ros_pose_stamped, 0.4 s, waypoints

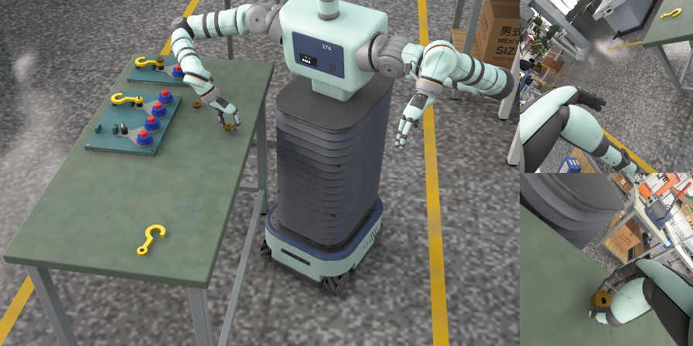R 344 -204 824, 0 0 -100, -20 98 0, 22, tips 14 22 104, 18 56 105, 4 57 105. L 392 427 1088, 0 0 -100, -100 0 0, 81, tips 13 10 103, 18 -89 104, 3 -89 105. Base. Camera 1575 824 2022, -60 -44 -66, -58 82 -2
right_pose: {position: {x: 0.3440, y: -0.2038, z: 0.8236}, orientation: {x: -0.103, y: 0.995, z: -0.002, w: 0.001}}
right_gripper: {position: 0.0220}
right_thumb: {thumb_x: 0.0138, thumb_y: 0.0216, thumb_z: 0.1043}
right_index: {index_x: 0.0180, index_y: 0.0557, index_z: 0.1055}
right_middle: {middle_x: 0.0036, middle_y: 0.0567, middle_z: 0.1054}
left_pose: {position: {x: 0.3920, y: 0.4269, z: 1.0881}, orientation: {x: 0.707, y: -0.708, z: -0.001, w: 0.001}}
left_gripper: {position: 0.0806}
left_thumb: {thumb_x: 0.0127, thumb_y: 0.0103, thumb_z: 0.1033}
left_index: {index_x: 0.0178, index_y: -0.0890, index_z: 0.1043}
left_middle: {middle_x: 0.0035, middle_y: -0.0895, middle_z: 0.1053}
base: {forward: 0.0000, left: 0.0000, turn_left: 0.000}

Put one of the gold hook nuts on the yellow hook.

right_pose: {position: {x: 0.3439, y: -0.2040, z: 0.8956}, orientation: {x: -0.103, y: 0.995, z: -0.002, w: 0.001}}
right_gripper: {position: 0.0069}
right_thumb: {thumb_x: 0.0145, thumb_y: 0.0299, thumb_z: 0.1023}
right_index: {index_x: 0.0175, index_y: 0.0502, index_z: 0.1042}
right_middle: {middle_x: 0.0036, middle_y: 0.0527, middle_z: 0.1034}
left_pose: {position: {x: 0.3919, y: 0.4271, z: 1.0879}, orientation: {x: 0.707, y: -0.707, z: 0.000, w: 0.000}}
base: {forward: -0.0001, left: 0.0002, turn_left: 0.000}
